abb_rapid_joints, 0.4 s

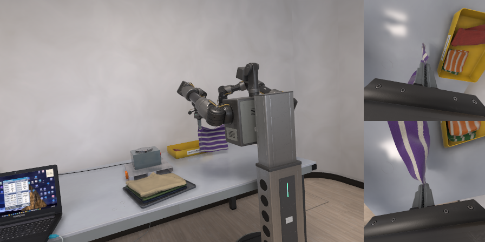R joints 120 1 -120 73 -71 37 69, 591 -77 272, -1 0 -100, 100 1 -1, 3. L joints 121 12 -121 81 -72 34 66, 590 162 271, -1 0 -100, 100 1 -1, 3. Torso joints 705. Base. Camera -1053 809 545, 95 -29 -12, -30 -95 -11
T_ROB_R: MoveAbsJ [119.7,1.4,-120.0,73.0,-71.5,37.0,69.2], vmax, fine, tool0;
T_ROB_R: g_MoveTo 2.5;
T_ROB_L: MoveAbsJ [120.8,12.4,-120.9,80.8,-72.0,33.7,65.7], vmax, fine, tool0;
T_ROB_L: g_MoveTo 3.0;
Set_torso [704.9];
Set_base [0.0,0.0,0.0];

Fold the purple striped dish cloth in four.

T_ROB_R: MoveAbsJ [119.8,2.1,-119.8,73.8,-71.4,36.6,69.3], vmax, fine, tool0;
T_ROB_R: g_MoveTo 1.6;
T_ROB_L: MoveAbsJ [120.8,12.0,-120.9,80.5,-72.1,33.7,65.8], vmax, fine, tool0;
T_ROB_L: g_MoveTo 5.9;
Set_base [11.4,0.4,3.9];
